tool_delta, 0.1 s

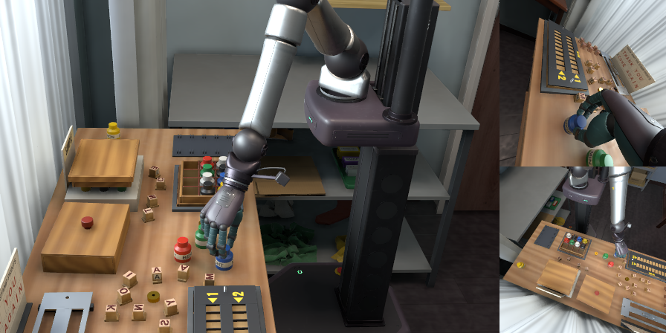R -14 842 1100, 0 100 0, -51 0 -86, 22, tips 15 28 125, 24 65 125, 6 66 126, -10 40 66, -21 39 59. Base. Camera 1693, 2 50 87, 100 -5 0

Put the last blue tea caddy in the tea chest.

R500500500500500500482t500504500i500496500m500496500r500500500l500500500 B500500500
